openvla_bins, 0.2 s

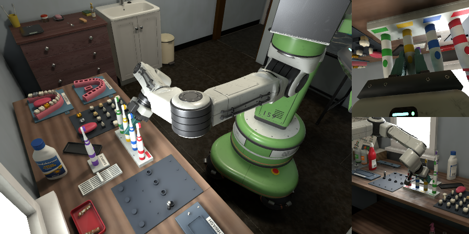R -195 47 865, -58 80 16, 59 55 -59, 24. Camera 711, 1 -73 -68

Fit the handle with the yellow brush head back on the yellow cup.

128 129 129 128 128 128 1
